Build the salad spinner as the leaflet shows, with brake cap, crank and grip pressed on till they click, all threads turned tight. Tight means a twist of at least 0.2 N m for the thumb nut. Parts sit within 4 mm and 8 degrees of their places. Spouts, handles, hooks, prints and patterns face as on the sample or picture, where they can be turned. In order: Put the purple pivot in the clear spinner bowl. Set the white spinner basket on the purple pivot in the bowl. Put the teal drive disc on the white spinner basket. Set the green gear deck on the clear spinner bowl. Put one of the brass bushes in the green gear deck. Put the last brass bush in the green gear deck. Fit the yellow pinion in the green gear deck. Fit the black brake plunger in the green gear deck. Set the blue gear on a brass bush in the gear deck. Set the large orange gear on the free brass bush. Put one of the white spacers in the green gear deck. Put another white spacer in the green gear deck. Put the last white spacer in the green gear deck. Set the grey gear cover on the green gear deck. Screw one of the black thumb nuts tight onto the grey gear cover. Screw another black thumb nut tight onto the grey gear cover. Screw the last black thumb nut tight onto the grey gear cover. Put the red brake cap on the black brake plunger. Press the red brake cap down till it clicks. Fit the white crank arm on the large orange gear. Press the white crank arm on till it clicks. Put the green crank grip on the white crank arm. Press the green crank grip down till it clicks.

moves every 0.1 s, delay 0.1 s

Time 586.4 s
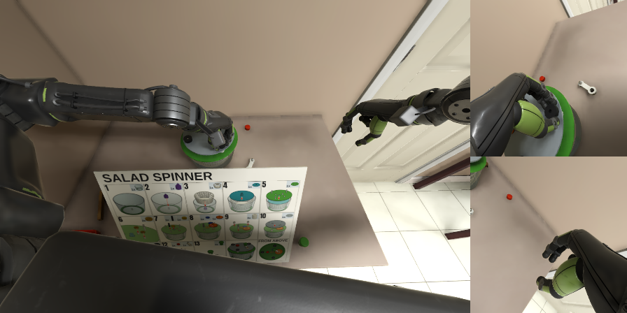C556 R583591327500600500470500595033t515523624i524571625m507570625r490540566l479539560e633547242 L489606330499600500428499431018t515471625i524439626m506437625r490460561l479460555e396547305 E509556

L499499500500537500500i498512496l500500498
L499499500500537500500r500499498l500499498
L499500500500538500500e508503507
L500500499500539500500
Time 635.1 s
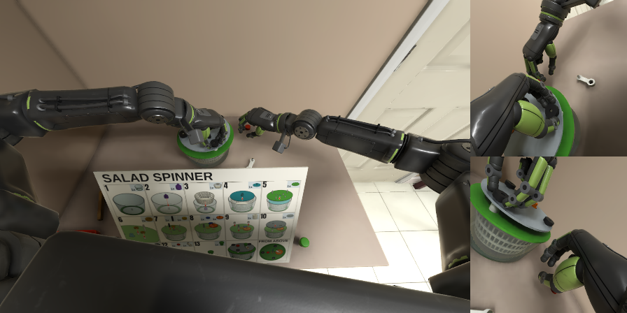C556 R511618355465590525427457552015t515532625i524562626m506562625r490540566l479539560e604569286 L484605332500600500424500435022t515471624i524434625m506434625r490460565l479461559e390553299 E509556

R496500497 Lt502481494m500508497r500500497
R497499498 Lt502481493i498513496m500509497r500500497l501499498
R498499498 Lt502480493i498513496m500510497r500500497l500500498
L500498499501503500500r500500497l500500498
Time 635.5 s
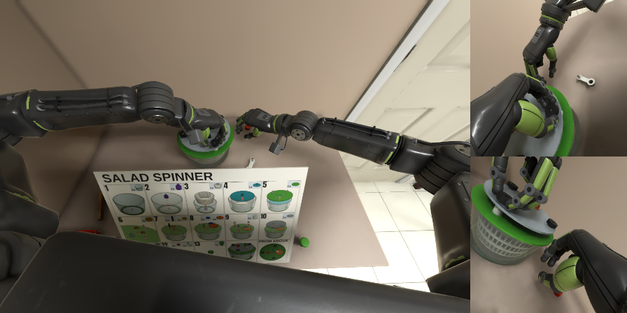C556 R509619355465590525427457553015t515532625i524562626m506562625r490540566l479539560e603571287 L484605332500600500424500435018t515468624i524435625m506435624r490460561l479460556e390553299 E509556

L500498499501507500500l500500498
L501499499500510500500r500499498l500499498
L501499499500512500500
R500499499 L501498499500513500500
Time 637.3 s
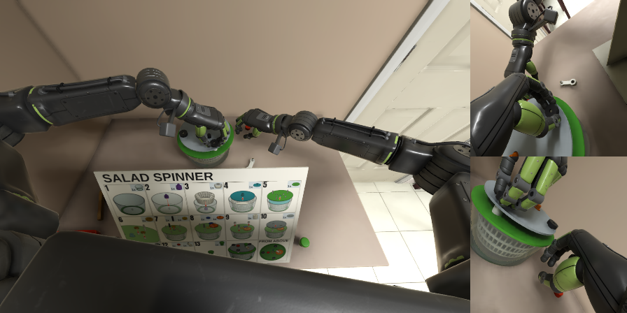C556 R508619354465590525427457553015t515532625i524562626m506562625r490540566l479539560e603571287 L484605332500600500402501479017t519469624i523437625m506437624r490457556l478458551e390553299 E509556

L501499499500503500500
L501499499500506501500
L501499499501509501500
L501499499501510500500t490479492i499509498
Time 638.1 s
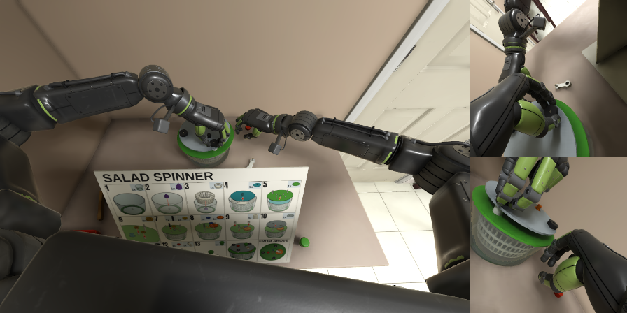C556 R508619355465590525427457553015t515532625i524562626m506562625r490540566l479539560e603571287 L484605331501600500400501495016t518469624i523438625m505437624r490457556l478458551e392554300 E509556

hold
R504499499 L501499500500496500500
R507498500 L501499500500492500500
R512495501 L501499499500491501500t490479492i499507498e499496499
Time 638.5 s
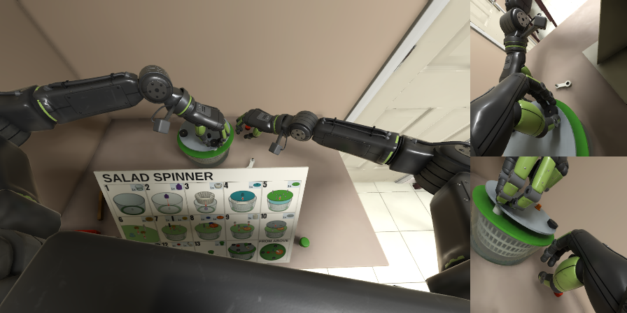C556 R509619355465590525427457552015t515532625i524562626m506562625r490540566l479539560e603571287 L484605331501600500400501491016t517469624i524438625m505437624r490457556l478458551e392554300 E509556

R515491502 L502499498500493500500
R515484502 L503499497501496500500
R511478500 L503499496
R508472500 L504499494
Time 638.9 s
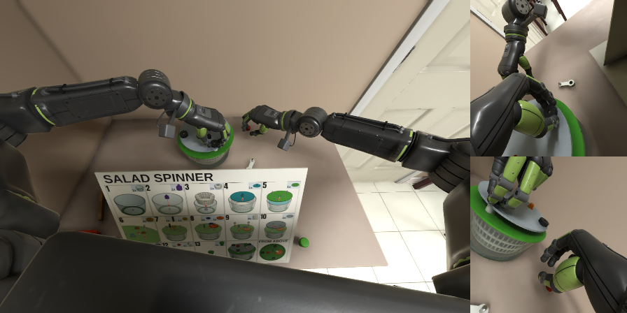C556 R515615356465590525427457553015t515532625i524562626m506562625r490540566l479539560e606567285 L484606331500600501402500482016t515469624i524439625m505436624r490457556l478458551e391554299 E509556

R506471499 L505499493
R505477499 L505499492i500504499m501511496
R503485499 L505499491i500501499m501512495
Re500493502 L505499492
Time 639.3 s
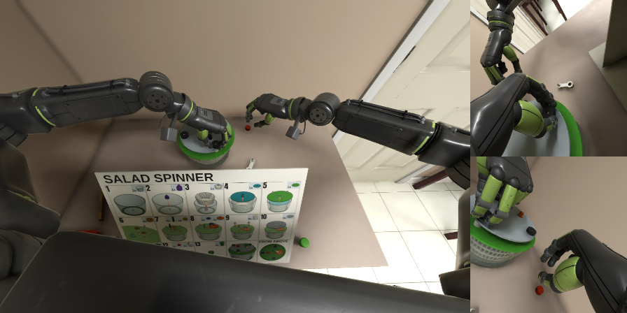C556 R517605356465590525427457552015t515532625i524562626m506562625r490540566l479539560e609562284 L485606329500600501402500482015t512468624i523442624m506434624r490457556l478458551e391553299 E509556

R501497498 L505499493e503497503
L503498494t499481493e502496502
L503498495
hold
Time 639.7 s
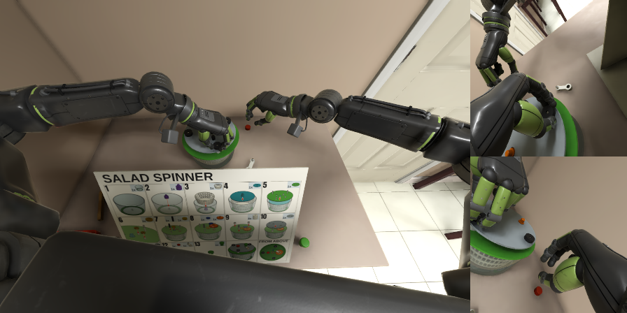C556 R517603356465590525427457552015t515532625i524562626m506562625r490540566l479539560e609559284 L486605327500600501402500482015t510468623i523442623m507434624r490457556l478458551e391552300 E509556

Lt500480493i500499500m499514494
hold
Lt501480493
Lt501485495m500511496
Lt500495499m500504499
L501499497t500501500i500499500m500499500
Lt499503500i500497500m500497500
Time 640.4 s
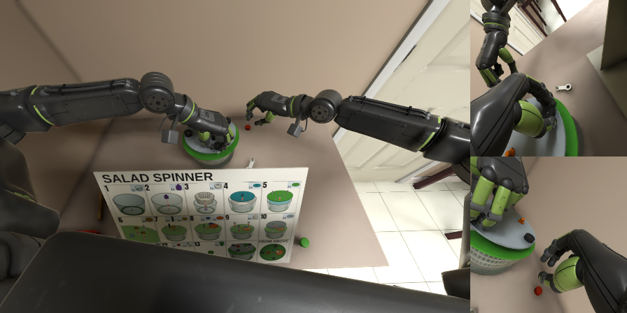C556 R517603356465590525427457552015t515532625i524562626m506562625r490540566l479539560e609559284 L486605327500600501402500482017t511469624i523441623m506434625r490457556l478458551e391552300 E509556

R500498499 Lt500504500i500495501m500495500
hold
Lt501504500i500496501m500499500r500501502l500501501
Lt503503500i500495500m500501500r500500504l501502505
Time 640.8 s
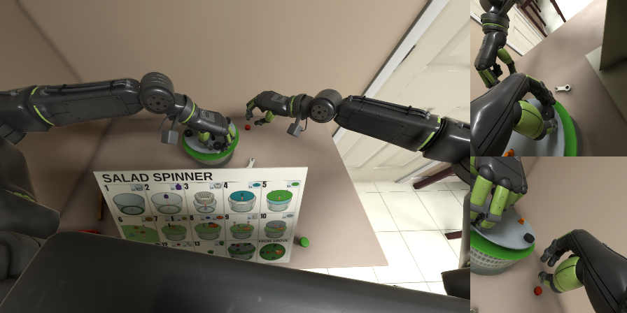C556 R517603356464590525427456552015t515532625i524562626m506562625r490540566l479539560e609559285 L486605327500600501402500483026t510473624i523437624m506429625r490457556l478458551e391552300 E509556

Li500495501r500501504l500501504
Lt503502501i500496501m500501501r500501503l501502504
L501499499500497500500m500500501r500503504l501501504
L500499499500484500500i500499500r500502505l501501504
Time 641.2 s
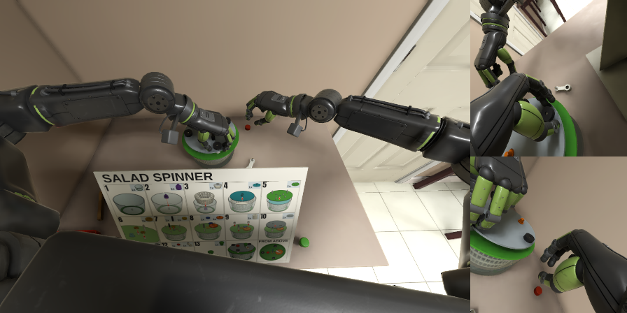C556 R517603356464590525427457552015t515532625i524562626m506562625r490540566l479539560e609559284 L486605327500600501402500482031t514477624i523431625m506430625r490458561l479461556e391552300 E509556

L500499499500470500500t501500500r500501503e498510497
L500498499500472500500r500500502
L500499499500486499500
L501499499500496500500
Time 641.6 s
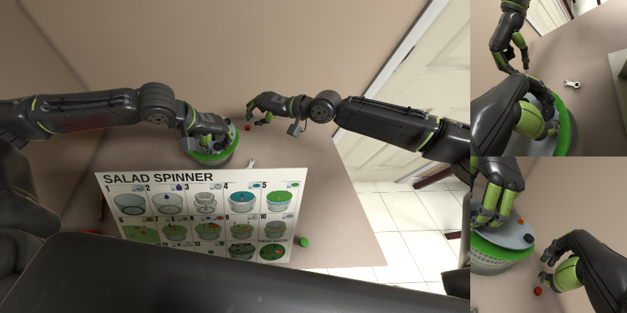C556 R517603356464590525427457552015t515532625i524562626m506562625r490540566l479539560e609559285 L486606327500600500413500451032t515477625i523430625m506429626r490460565l479461559e391555299 E509556

hold
L500499499
Lt500498499m500502499
L500499502t500494500i500504500m500506500
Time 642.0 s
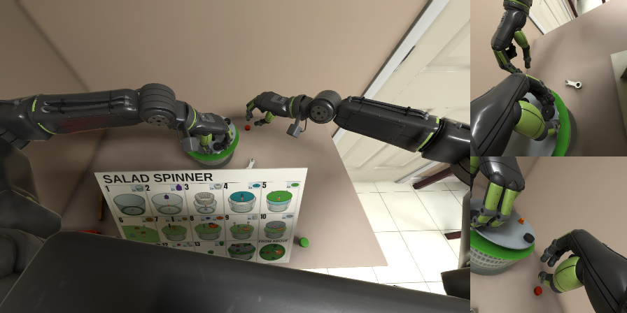C556 R517603356464590525427457553015t515532625i524562626m506562625r490540566l479539560e609559284 L486606327500600500414500450032t515477625i523430625m506429626r490460566l479461559e391555300 E509556

L499499507t500495500m500501500
L499499508t500496500i500504500
Lt500495500i500504500
Lt500501500i500504500
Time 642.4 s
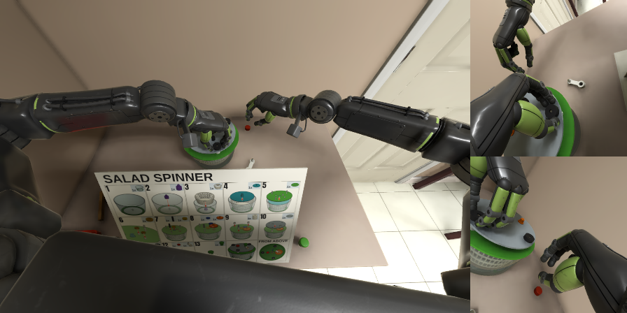C556 R517603356464590525427457552015t515532625i524562626m506562625r490540566l479539560e609559285 L486606329500600500414500450024t515472625i523434625m506431626r490460566l479461559e391555300 E509556

Lt500497499i500501499m500503499
Lt501489496i499504498m500506498r500499498l500499499
Lt501485496i499506498m500507498r500500497l501500497
L500498498t501493498i499504499m500502499r500500497l501500497
L501498497t501493499i499505499r500500497l501500497
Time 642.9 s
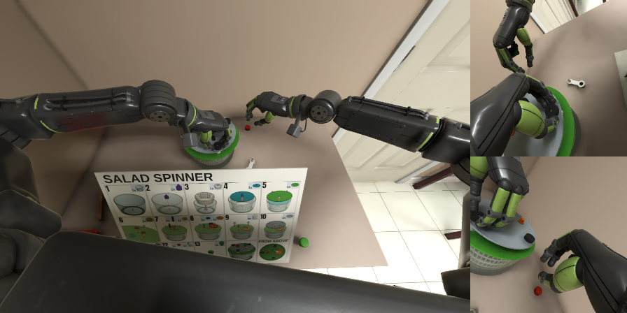C556 R517603356464590525427457552015t515532625i524562626m506562625r490540566l479539560e609559285 L486606329500600500414500450020t515469624i524435625m506435624r490460564l479461558e391556300 E509556

L502498495t501491498i499507498m500503499r500500497
L502499493t501489497i499508498m500504499r500500497l500500498
L502499491t502488496r500499497l500500498
L503498489t503486496i499508498m500506498l500499498
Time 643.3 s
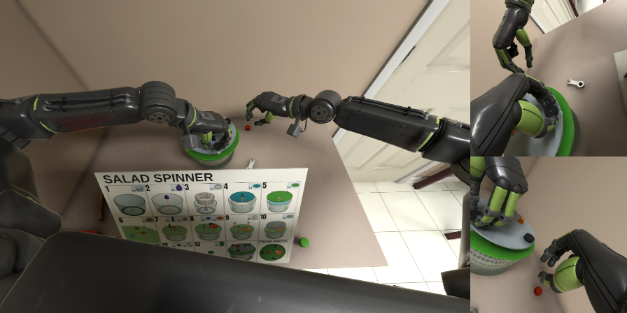C556 R517603356465590525427457553015t515532625i524562626m506562625r490540566l479539560e609559284 L486606328500600500414500449019t514469624i523435625m506434624r490460560l479461555e391556299 E509556

L503498489t504484495i499509497m500507497r500499498l500499498
L502499492t505484495m500508497r500499498
Lt505483494i498510497m500509497l500499499
Lr499499499l500499499
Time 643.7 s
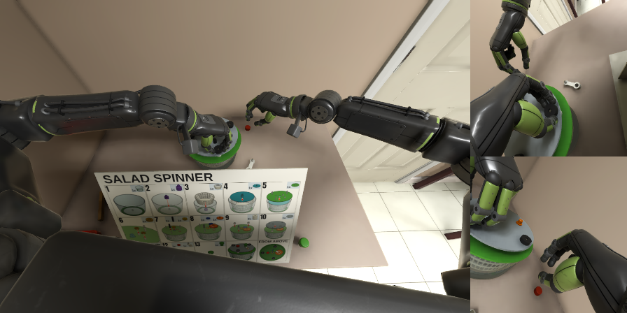C556 R517603356464590525427457552015t515532625i524562626m506562625r490540566l479539560e609559284 L487606325500600500414500450018t513468624i524436625m506434624r490459557l479460552e391556299 E509556

L501498497
hold
Lt506483495r500499499l500499499
Lt505486496i499508498m500507498l500499500
R501496498499500501500 Lt502495499i500503499m500503499l501500500
R501493498498500502500 Lt500501500i500499500m500499500r500501501l500501501
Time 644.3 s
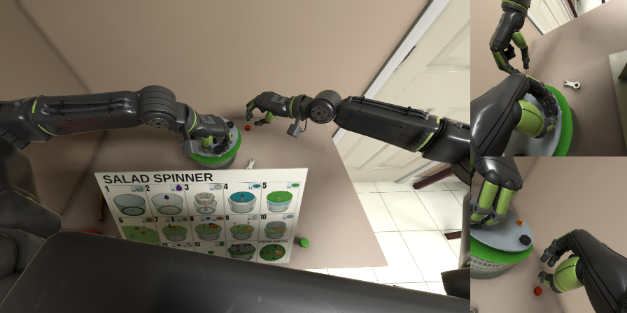C556 R517603356464590525427457553015t515532625i524562626m506562625r490540566l479539560e609559284 L487606325500600500414500450019t513469624i524436625m506434625r490457556l478458551e391556299 E509556

R504490497495499504500 L501494497t500503500i500497500m500497500
R506489495492499506500 L501489498t500504500i500496500m500496500
R510496493490499508500 L500481505500501500500
R511507491489499508500 L497476514500502500500t501504500i500498500m500499500r500501502l501500501
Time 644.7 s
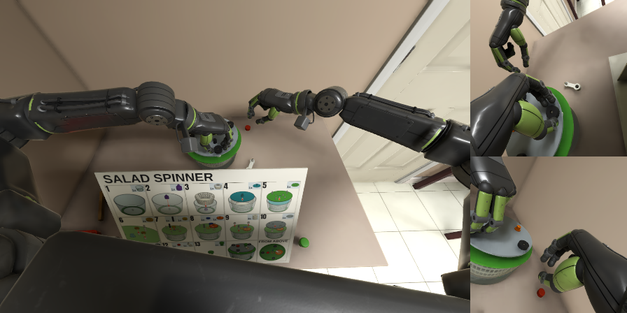C556 R518600355458589517429456556015t515532625i524562626m506562625r490540566l479539560e610561283 L487603325500600500413500450026t513473624i524432625m506430625r490458557l478459552e391555300 E509556

R507521491491499507500 L494477526500503500500t502503500i500498500r500502503
R500532493495499505500 L490482536500504500500t502503500r500501506l501502505
R492538495497499503500 L486487541500505500500l500501504
R486537495 L482491541500506500500m500499500r500501503
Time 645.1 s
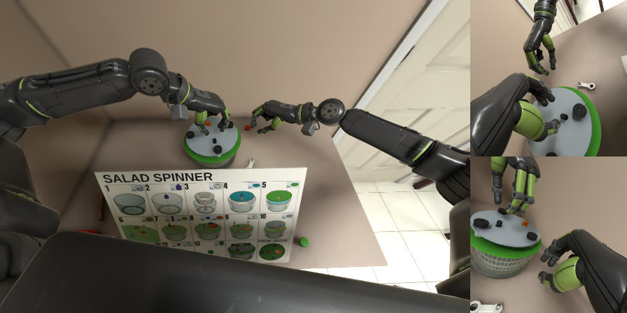C556 R520610351450586506432456559015t515532625i524562626m506562625r490540566l479539560e610571280 L484595338500600500411500454031t514476624i524430625m506430625r490460562l478461555e391552300 E509556

R485527494 L477494539500506500500r500500502l500500502
R487515495 L473495537501505500500r500500502
R490505496e496498506 L468496533501505500500l501500502
R491501496e498494506 L463497529500505500500r500500502
